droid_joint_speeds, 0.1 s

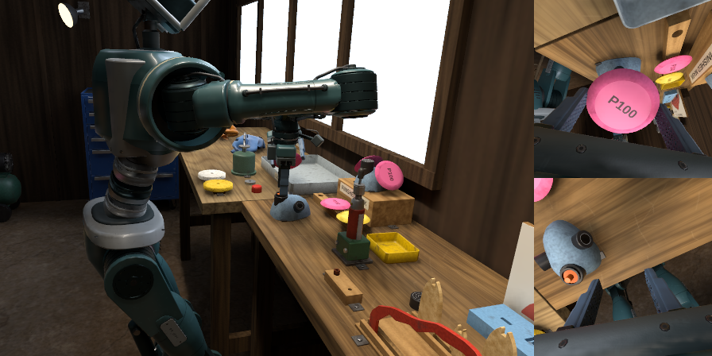R joints 99 33 -106 123 -89 77 -67, 343 -90 121, 0 0 -100, -40 -92 0, 58. L joints 69 44 -75 81 -53 76 -108, 475 122 134, -26 -75 -61, 77 -54 34, 89. Torso joints 433. Base. Camera -176 -1015 466, 43 85 -29, 90 -44 4

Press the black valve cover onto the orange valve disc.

[-0.10, 0.81, -0.11, 0.46, -0.26, 0.08, 0.36, 0.48, -0.03, -0.01, -0.01, -0.03, -0.01, -0.01, -0.05, 0.28, 0.021, 0.000, 0.000, 0.00]
